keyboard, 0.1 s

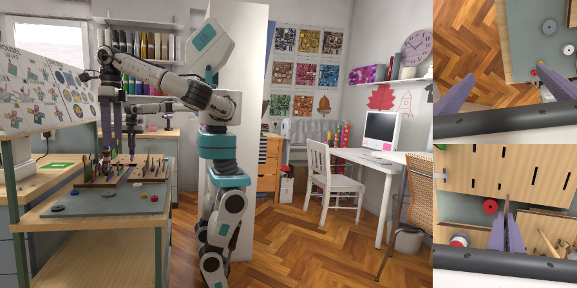R -496 310 1397, -1 100 0, 99 1 14, 5. L -338 127 778, 0 100 0, -17 0 99, 128. Base. Camera 416, 1 17 99, 100 -4 0

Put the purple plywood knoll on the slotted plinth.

R> d14 r1 s17 x5
